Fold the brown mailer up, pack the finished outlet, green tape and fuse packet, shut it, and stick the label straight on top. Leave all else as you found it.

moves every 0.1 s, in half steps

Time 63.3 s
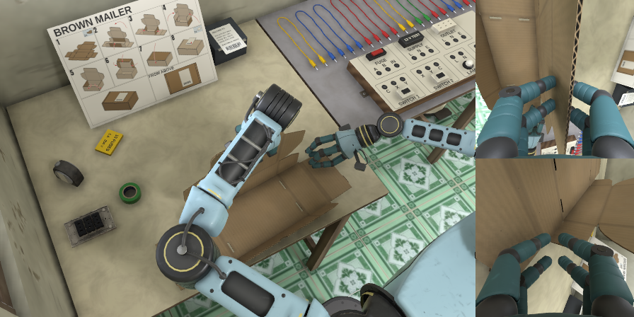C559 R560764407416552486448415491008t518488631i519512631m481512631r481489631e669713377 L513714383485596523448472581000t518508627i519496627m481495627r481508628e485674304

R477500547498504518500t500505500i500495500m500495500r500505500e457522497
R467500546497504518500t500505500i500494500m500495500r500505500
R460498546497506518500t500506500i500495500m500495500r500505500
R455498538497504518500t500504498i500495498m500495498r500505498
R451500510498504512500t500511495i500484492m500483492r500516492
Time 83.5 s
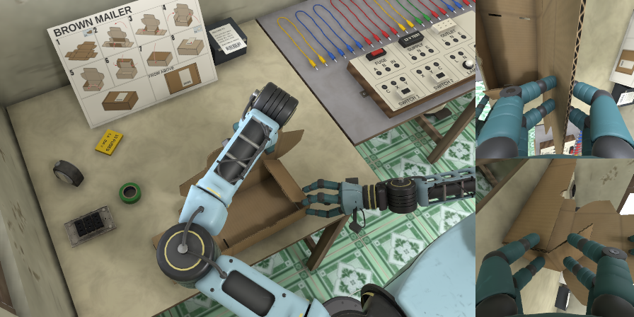C559 R551752368407535510465406504034t519473630i519523629m481519629r481479629e676715369 L512714384486596524449472581000t518509628i519496627m481495627r481508628e485674304

Rt500497500i500504501m500508501r500495501
R496500499500500494500t500497500i500506501m500508501r500493501
R492500500498502487500t500497500i500506501m500506501r500494501
R490500499498502479500m500504501
R490502499498502474500t500499501r500497501
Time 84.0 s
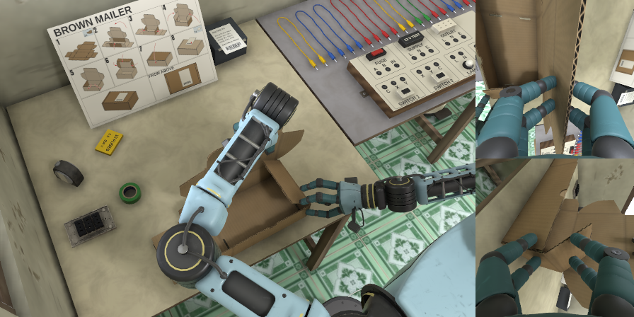C559 R550752368409541511460409505043t519469630i519528630m481529630r481472630e674714373 L512714384486596524449472581000t518509628i519496627m481495627r481508628e485674304

R490502497498502474500t500500501
R490504497496500474500
R492506498496500474500t499502500e460482540
R494506498496500472500e459482537
R494506498496500472500i500500501
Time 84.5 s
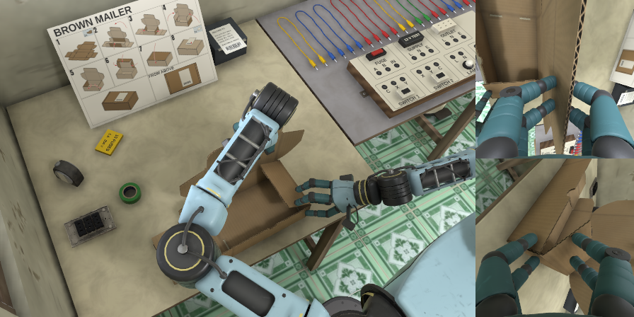C559 R549753367418557510444418507044t518470631i519530631m481530631r481470631e667710381 L512714384486596524449472581000t518509628i519496627m481495627r481508628e485674304

R494506498496500472500
R494506500496500472500
R494506500498500472500
R494506500498500472500
R492506500496500472500t500498500i500500501m500502500r500499500
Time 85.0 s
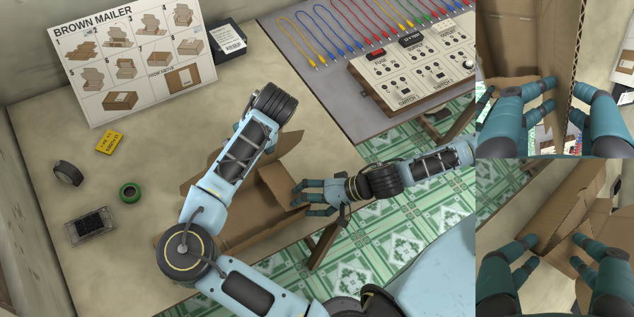C559 R548754367431571509429430509044t518470631i519531631m481530631r481470631e659708385 L512714384486596524449472581000t518509628i519496627m481495627r481508628e485674304

R491504501496500474500t500496500i500503500m500504500r500497500
R489504501496500474500
R489504501496500474500i500504499
R487504500498500474500i500503500r500498500
R489504501498500474500t500495500i500507500m500505501r500495500
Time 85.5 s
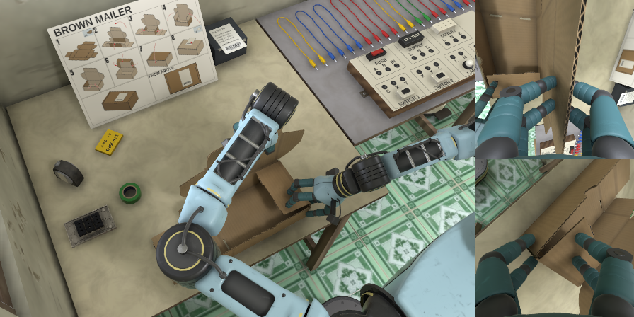C559 R546755368445583507417445511052t518466631i519534631m481533631r481467631e649707388 L512714384486596524449472581000t518509628i519496627m481495627r481508628e485674304

R489504501498500474500i500507500r500495500
R489502501496500472500i500506500m500504500
R489504501496500472500i500504500m500503500
R489504501496500474500i500501500
R491506501496500474500t500501500i500499500m500499500r500501500
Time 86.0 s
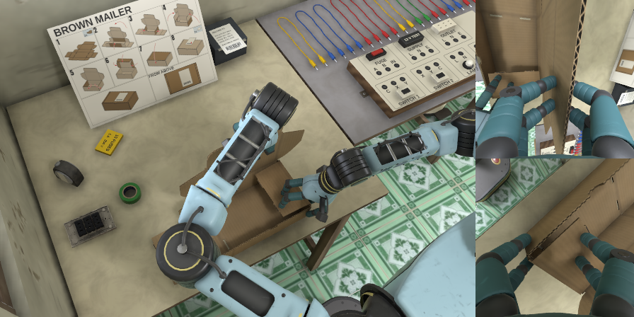C559 R544756368462592505408462512064t518462631i519541631m481538631r481462631e638705389 L512714384486596524449472581000t518509628i519496627m481495627r481508628e485674304

R491506501498500474500i500495500m500497500r500503500
R493508502498500474500m500496500
R495508503498500474500i500495500
R495510503496500474500t500503500m500497500r500504500
R497510501496500474500t500507499i500492499m500492499r500510499
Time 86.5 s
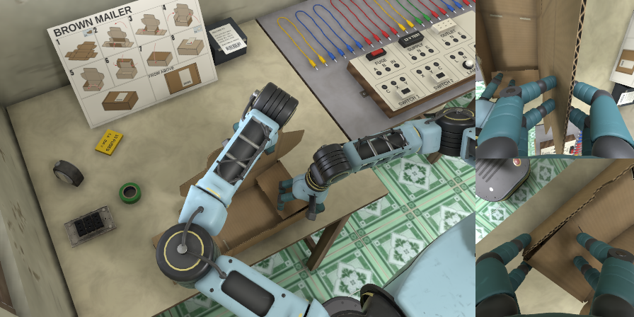C559 R543758368480598503403480513058t518462631i519536631m481535631r481464631e628704388 L512714384486596524449472581000t518509628i519496627m481495627r481508628e485674304

R499512502496500474500t500511499i500487498m500486498r500515498
R502512501498500474500i500488498m500486498r500515497
R502512501497500476500t500512499i500488498m500483498r500517497
R502512501496500478500m500486498r500516497
R502512501497500482500t500506499m500489498
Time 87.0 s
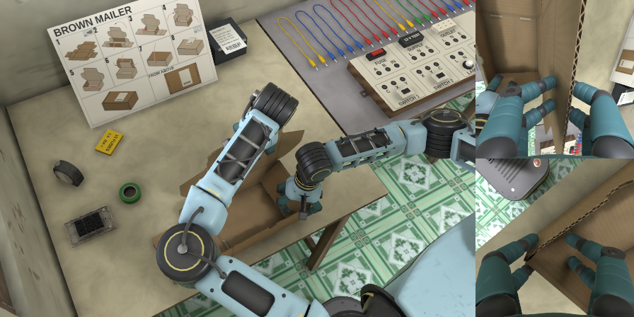C559 R544760368498600500401498513032t518473630i519521629m481525630r481472630e619703386 L512714384486596524449472581000t518509628i519496627m481495627r481508628e485674304

R504514501497500484500i500498500m500492498r500514497
R504514501498500487500
R504516501497500489500m500495499r500511498
R504516499499500491500
R506518500500500494500
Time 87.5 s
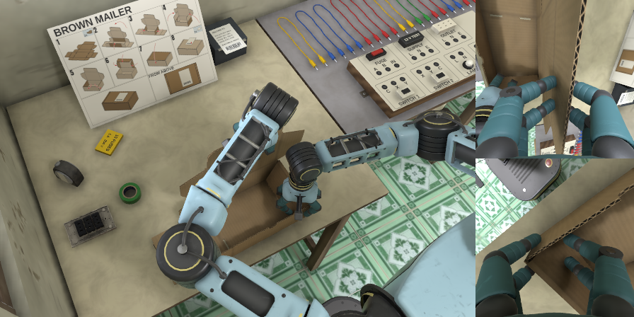C559 R545762368509600499401509512027t519475630i519519629m481521629r481476630e615702384 L512714384486596524449472581000t518509628i519496627m481495627r481508628e485674304

R506516500r500508498e496498499
R506514500500500500500
R506510500501500504500t500501500r500505499
R509508499500500508500
R511508499501502511500m500495499
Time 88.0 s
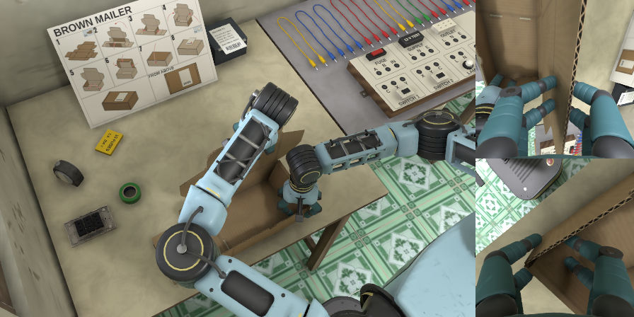C559 R546763368508600499401508512026t519476629i519519629m481522629r481479629e616702385 L512714384486596524449472581000t518509628i519496627m481495627r481508628e485674304

R511508499500502513500
R511510499500502513500
R510510501m500494499
R508510500r500503499
R508510502499500502500
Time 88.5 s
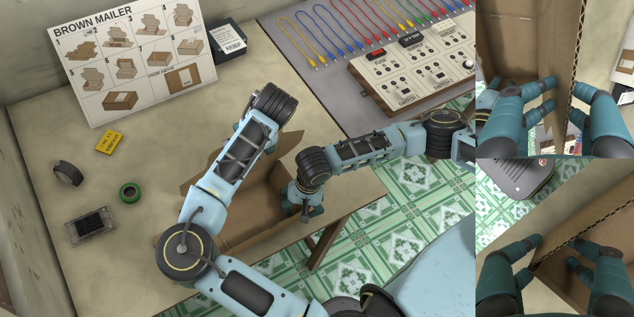C559 R547764368501600500401501512026t519477629i519519629m481524629r481481629e621703386 L512714384486596524449472581000t518509628i519496627m481495627r481508628e485674304

R506510502
hold
hold
R502500501500500500500 L502500501500500500500
hold
hold
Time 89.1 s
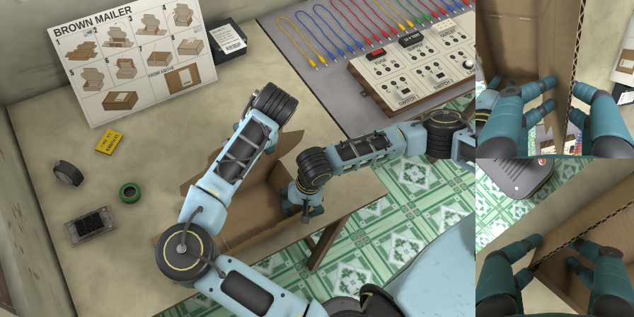C559 R547764368500600501401500511026t519477629i519519629m481523629r481480629e621703386 L512714384486596524449472582000t518509628i519496627m481495627r481508628e485674304

hold
hold
R508506502498504499500 L504506499499498502500t500486493i500521487m500522486r500477486
R510510503 L505512497499496502500t500489495i500516490m500518490r500481490
R510510503498504499500 Lt500492496i500513492m500514492r500485492
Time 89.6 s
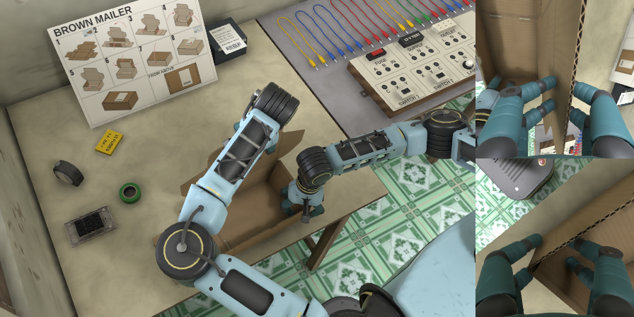C559 R547764368500600500401500512026t519477629i519519629m481523629r481480629e621703386 L513714384485596524449472581000t518510628i519496627m481495627r481508628e485674305

Lt500493498i500510495m500512494r500487494
Lt500494498i500508496m500510495r500489495
Lt500495498i500507497m500509496r500490496
Li500506497m500508496r500491496
Lt500495498i500505498m500507497r500492496
Li500504499m500506498r500492497
Lm500505498
Lt500495499i500503499
hold
R506506502t500506498i500492497m500484495r500511496 Lm500504499
R506500502t500514495i500480491m500472489r500523490
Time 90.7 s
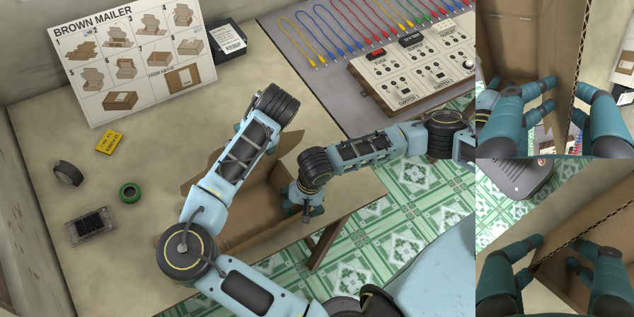C559 R547764368500600500401500512019t519480628i519515627m481523629r481482628e622703386 L513714384485596524448471581000t518511629i519496627m481495627r481509629e485674305

R506498502t500515494i500479490m500470487r500525488
Rt500510496i500486493m500470487 L502508501498500499500i500502499r500492497
R504498501t500508497i500493497m500470487r500524488
hold
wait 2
R504498501496504505500m500470486 L503508497t500493497i500506497m500508496r500489495
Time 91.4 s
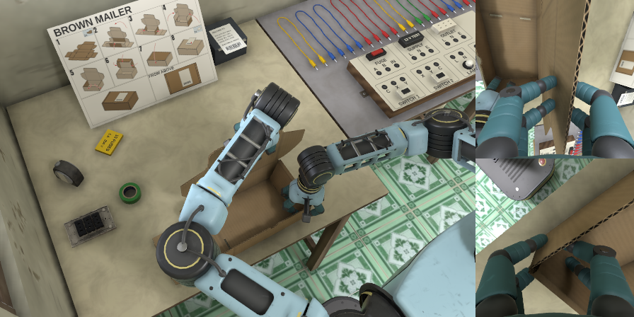C559 R548764368500600500401500512007t519484627i519507625m481522629r481483628e622703387 L513714384485596524448472581000t518511629i519496627m481494628r481509629e485674305

R506498502492504512500 L503510497t500486492i500517490m500518489r500478488
R506498502491502516500 L503510497t500482489i500522485m500524484r500473482
R506498502488502517500 L503510497r500473482
R506496502488502517500
R506496502491502516500t499506498i500492496m500469486 Li500521487
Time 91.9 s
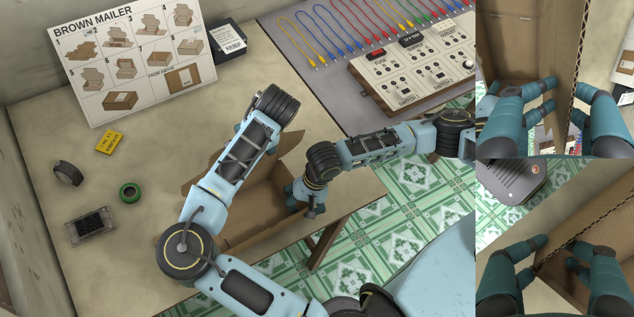C559 R548764368490599494401491513007t519485627i519508625m481523629r481484628e628705388 L513715384485596524448472581000t518510628i519497626m481495627r481508628e485674305

R504496501494502513500
Rm500468485r500522489
hold
hold
Rt500506498i500491495
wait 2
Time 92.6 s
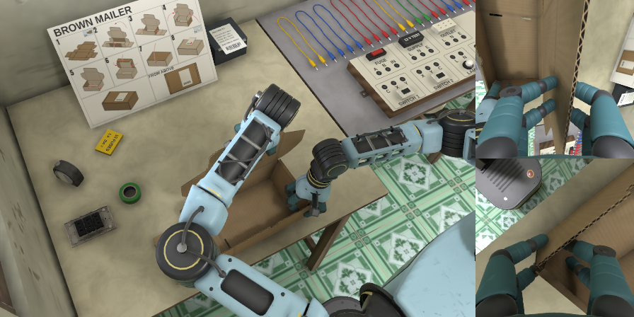C559 R548763368485599492402486513007t519485627i519508625m481523629r481485627e631705388 L513715384485596524448472581000t518510628i519497626m481495627r481508628e485674305

R501498498506502502500t499505498i500492496m500469485r500520490
R501498496512502502500t500503499i500495498m500477491r500515494
R499496496516502501500t500501499i500498499m500492497r500505498
R499496496516502503500t500499500i500501500m500501500r500499500
R499498496512502510500t500498500i500502500m500503500r500498500
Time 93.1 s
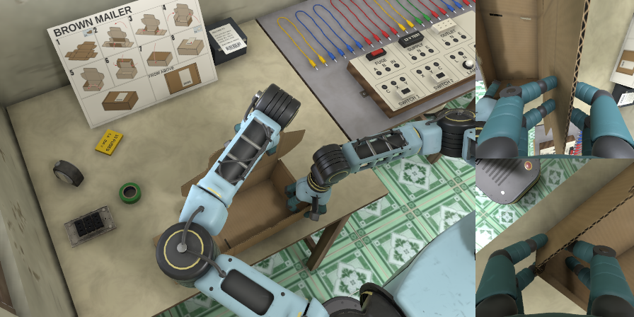C559 R548763368485599499402485513008t519483627i519508625m481523629r481482628e630705388 L513715384485596524448472581000t518510628i519497626m481495627r481508628e485674304

R499502497507502519500m500502500r500500499
R498508499505500525500t500498500i500503500m500502500r500499499
R498510499504500526500t500493502i500513503m500506501r500494501
R497512501504500522500t499489503i500516504m500508501r500491502
R496512501501500517500t499487503i500516504m500509501r500488503
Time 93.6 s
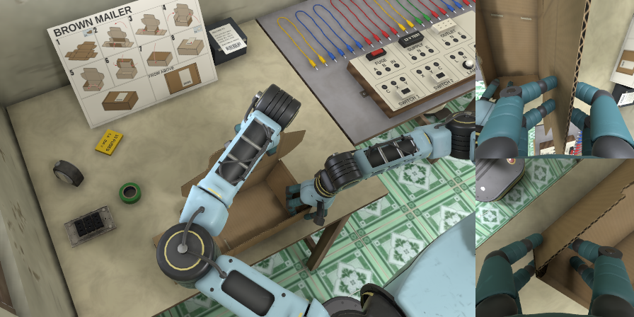C559 R547764368470595504405470512027t519475629i519519628m481531630r481475629e637707388 L513714384485596524448472581000t518510628i519497626m481495627r481508628e485674304

R495514503501500511500t499489502i500515503m500512501r500487503
R495512503501500504500t500494501i500511502m500510501r500493502
R495510503499502491500m500507500r500497500
R494506500497500482500
R492504500497500476500i500502500
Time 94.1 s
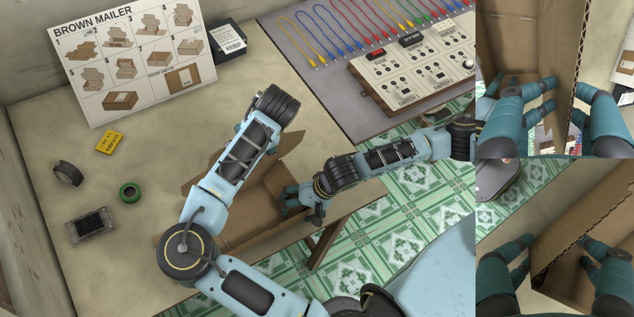C559 R546766368470595504406470512053t519465631i519534631m481545631r481464631e636708387 L513714384485596524448472581000t518510628i519497626m481495627r481508628e485674304

R492502500496500472500m500498500 Lt501482490i499520488m499523486
R494500500496500472500m500496500
R496500501496500472500m500495500
R496500501496500472500m500495500
R496500501496500474500m500495500
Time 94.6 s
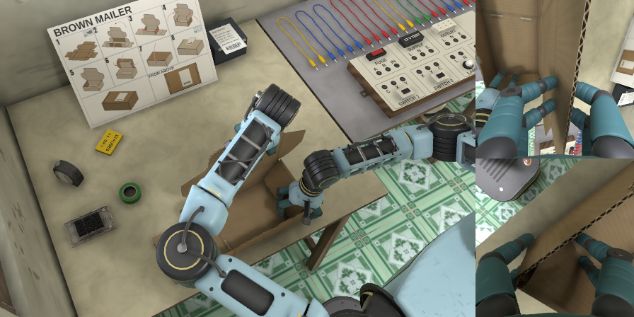C559 R545767368489599501401489513054t519465631i519535631m481542631r481464631e625706386 L513714384485596524448472581000t519510628i519497626m481495627r481508628e485674305

R498498499498500480500m500495500
hold
Rm500496500
Rm500496501
hold
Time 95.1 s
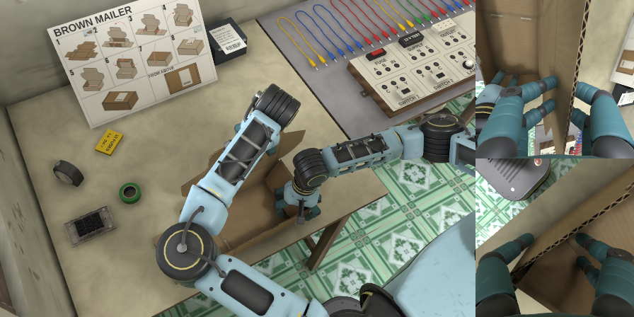C559 R544767368498600500401498512054t519465631i519535631m481539631r481464631e620705385 L513714384485596524448472581000t519510628i519497626m481495627r481508628e485674305

hold
Rt500498499i500502500m500498500r500499500
R502500501t500494499i500506500m500503500r500495500
R504498501499502502500t500495500m500504500
Ri500504500m500504500
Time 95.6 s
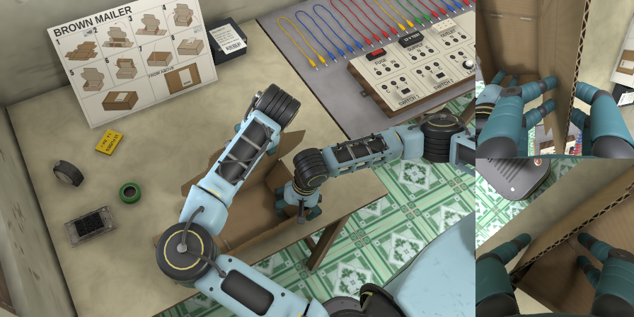C559 R545767368498600500401498513062t519460631i519539631m481541631r481461631e620705385 L513714384485596524448472581000t519510628i519497626m481495627r481508628e485674305

R505498504499500502500t500495500i500506500m500507500r500494500
R507498504501492503500t500496500m500507499
R510500507501486504500m500506499
R512502508501480504500m500504499
R513502511499474504500m500502500e515488513
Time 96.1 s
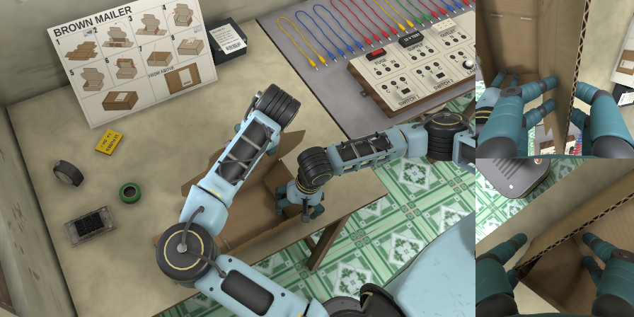C559 R546766369495600500400495507072t519456631i519544631m481550631r481456631e623705386 L513714384485596524448472581000t519510628i519497626m481495627r481508628e485674305

R511502512499470502500
R508502515499468502500i500499500m500499501r500501500
R506502514499468502500t500507500i500490500m500488501r500511500
R504500514499470504500 Lt500482489r500473481
R503500511499470504500t500506500i500491500m500488501r500509500
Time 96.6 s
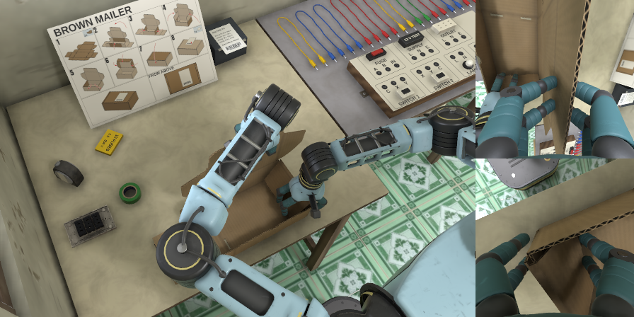C559 R547767372493600498402493484061t519461631i519538631m481546631r481463631e625703388 L513714384485596524448472581000t519510628i519497626m481495627r481508628e485674305

R501502511499472504500t500506499i500492499m500488499r500508499
R499502510499474504500t500507499i500492499m500488499r500508499
R499502510499476504500t500507499i500493499m500489499r500507499
R498502508499476504500t500498501i500504501m500496500r500495501
R498502508499478502500t500500501i500500501r500500501
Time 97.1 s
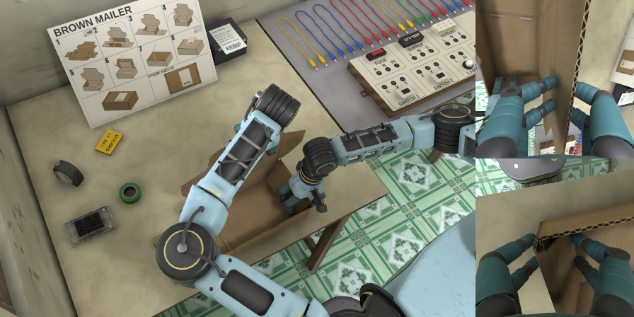C559 R547767374491600496407490466045t519469630i519530631m481535631r481471630e626702389 L513714384485596524448472581000t519510628i519497626m481495627r481508628e485674305

R496502505499482502500t500503500i500494500m500494500r500505500
R497500503500486500500t500510498i500484497m500486498r500516497
R496500501500490500500t500515496i500476493m500477495r500523493
R496500499503492499500t500503501i500502500m500502500r500499501
R496500499503494499500t500499501i500499500m500499500r500500501
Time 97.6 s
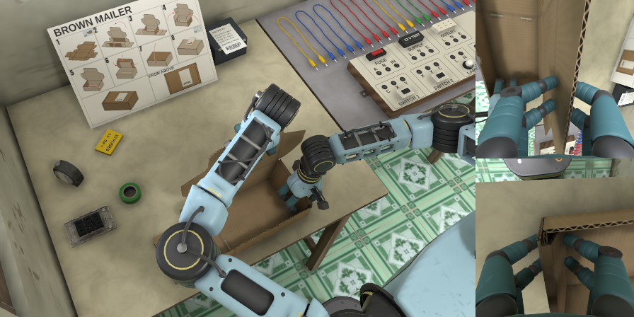C559 R546767375491600495411490456024t519478629i519518629m481521629r481482629e625701389 L513714384485596524448472581000t519510628i519497626m481495627r481508628e485674304

R496500499503492499500t500495503i500509503m500505503r500492503
R496500501501492498500t500498501i500505502m500500501r500493502
R496500501501492498500i500505502
Rr500498500
Ri500499500r500501500
